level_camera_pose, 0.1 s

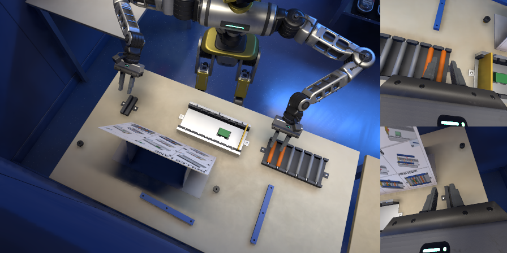R -267 978 592, -27 70 -66, -93 0 38, 30. L 372 1050 363, -27 74 -61, -91 0 41, 32. Base. Camera 1979, 1 92 40, 100 -1 0
R433744398473570434407500538030 L593762341473574439409500541032 B500500500

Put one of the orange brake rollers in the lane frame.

L592771340473574439409500541032
